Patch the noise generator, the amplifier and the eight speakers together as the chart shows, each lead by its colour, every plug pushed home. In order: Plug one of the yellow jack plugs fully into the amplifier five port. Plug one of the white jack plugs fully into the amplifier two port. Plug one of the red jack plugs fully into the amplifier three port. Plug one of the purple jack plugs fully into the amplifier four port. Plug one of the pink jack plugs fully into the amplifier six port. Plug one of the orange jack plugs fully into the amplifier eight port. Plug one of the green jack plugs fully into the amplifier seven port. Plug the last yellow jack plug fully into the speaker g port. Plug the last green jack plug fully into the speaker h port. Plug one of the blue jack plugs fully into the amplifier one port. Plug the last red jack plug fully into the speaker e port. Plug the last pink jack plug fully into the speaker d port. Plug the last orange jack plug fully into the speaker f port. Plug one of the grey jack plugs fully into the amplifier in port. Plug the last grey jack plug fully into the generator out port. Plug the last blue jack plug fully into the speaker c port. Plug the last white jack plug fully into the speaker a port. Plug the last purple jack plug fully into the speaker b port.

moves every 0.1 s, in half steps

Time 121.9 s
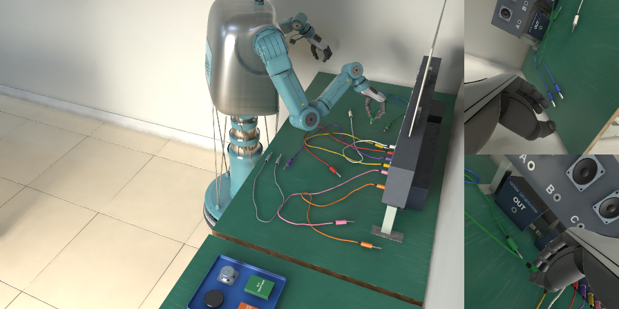C538 R636757632503600493594495467008t515533624i521556625m505555625e558737601 L601745749519594529416500555025t515473624i521434625m504433625e515726782

R422494411499448502500
R423494409500448500500e407462354
R423494409500448500500
R422496411499450502500
R422494411499450502500e393398386
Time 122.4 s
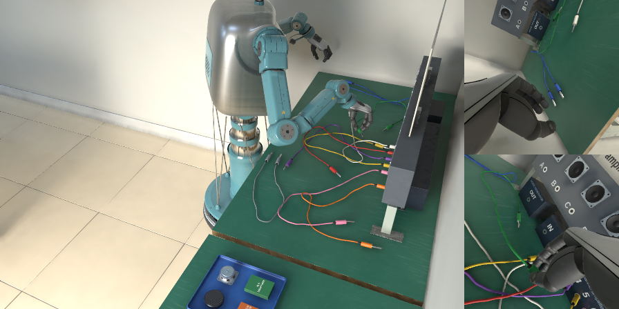C538 R616755608506600494599495514008t515533624i521556625m505555625e533725565 L601745749519594529416500555025t515473624i521434625m504433625e515727782

R423494414499450502500e388402418
R424496412501448503500e393402443
R427498409501448503500e408398455
R443502406499446504500e445408465
R466512406497444507500e487446478
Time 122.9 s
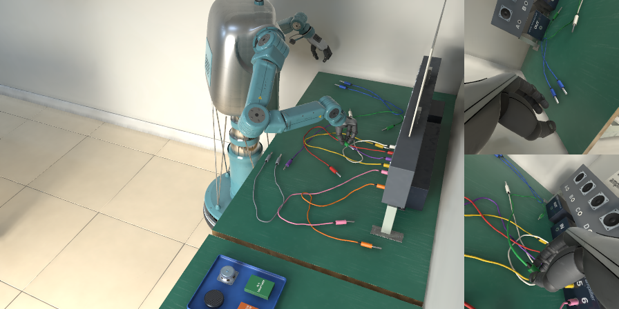C538 R598754585506600497582496558008t515533624i521556625m505555625e509700549 L601745749519594529416500555025t515473624i521434625m504433625e515727782

R494524408498442510500e533474480
R516532410499440515500e578480474
R537524411500446506500e593480475
R554504413503462493500
R559504426505480487500
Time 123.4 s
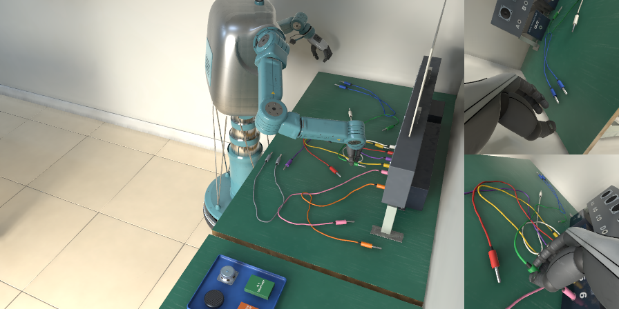C538 R601759564502600499549500587008t515533624i521556625m505555625e525695544 L601746749519594529416500555025t515473624i521434625m504433625e515727782

R558522447504492489500
R552538464
R544540474
R532528484
R515514493
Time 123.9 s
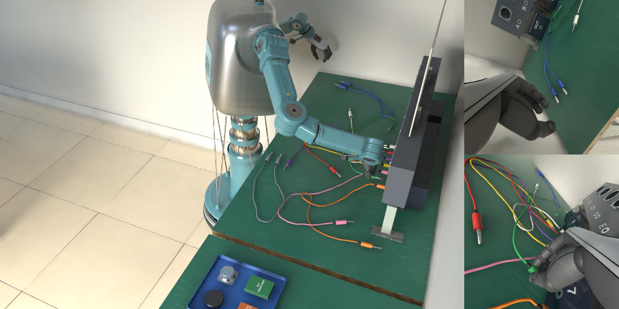C538 R616766552508600502544495590008t515533624i521556625m505555625e540698546 L601745749519594529416500555025t515473624i521434625m504433625e515727782

hold
hold
hold
R504500501500496500500m500493496
R506498500500492500500
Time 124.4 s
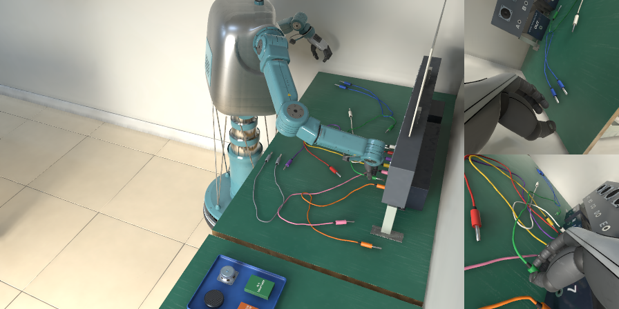C538 R616767552508600502543495590008t515533624i521556625m505555625e541699546 L601745749519594529416500555025t515473624i521434625m504433625e515726782

R509498499499492502500
R510498497499494502500
R511500498500496500500
R512500496
R512500496
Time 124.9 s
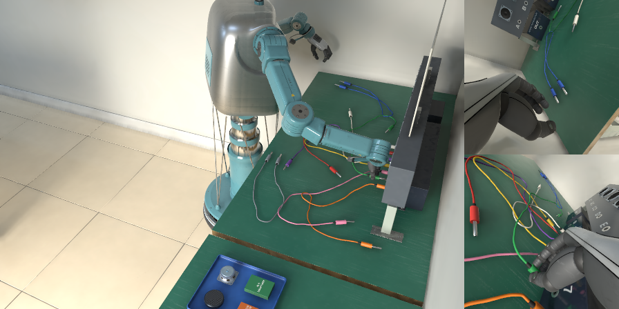C538 R619767551508600502538495592008t515533624i521556625m504555625e545700548 L601745749519594529416500555025t515473624i521434625m504433625e515727782

R511500493
hold
hold
hold
R508500496498500495500t503521493i499487495
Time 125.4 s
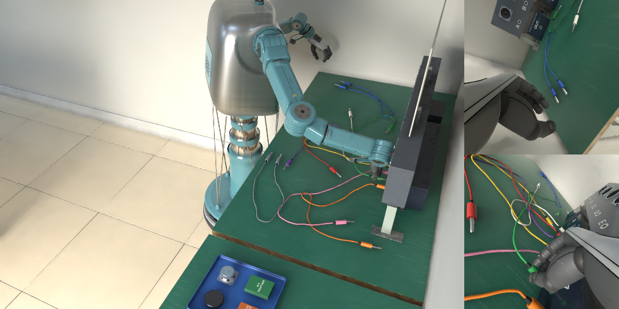C538 R620767551508600502538495592008t515533624i521556625m504555625e547701548 L601745749519594529416500555025t515473624i521434625m504433625e515726782

R513500494496500492500i499486494m500493496
R515500495491500495500
R513500499483500500500t502521492
R510498502474500507500
R507500503467500513500
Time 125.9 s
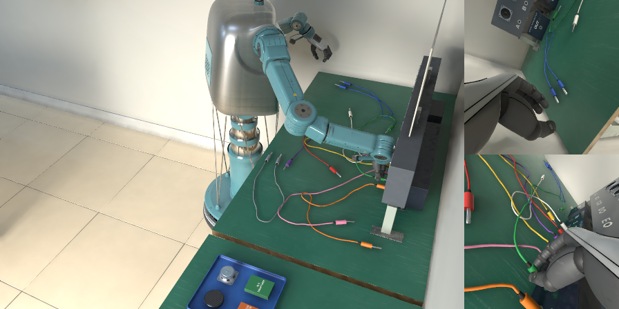C538 R623767550508599490538506592007t515533624i520556625m504555624e548699548 L601745749519594529416500555025t515473624i521434625m504433625e515726782

R507500505467500515500
R507500505470500512500
R504500501480500508500
hold
hold
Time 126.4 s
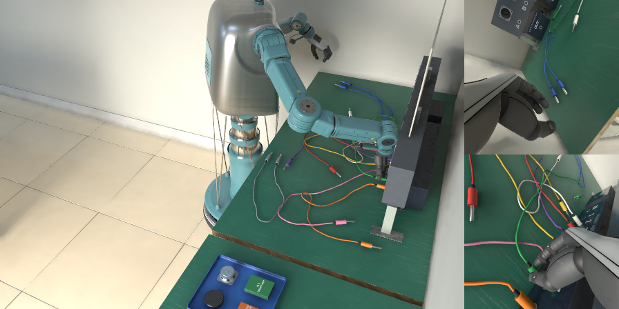C538 R624767550499595470536528589007t515534624i520556625m504554624e550696547 L601745749519594529416500555025t515473624i521434625m504433625e515726782

hold
R500502500t500511497i500493497m500497499
Rt500499500i500499500m500499500
R498500499i500501500m500501500
R498500499501500498500t500499500i500502500m500502500
R493502502501498492500t500499500i500503500m500503500
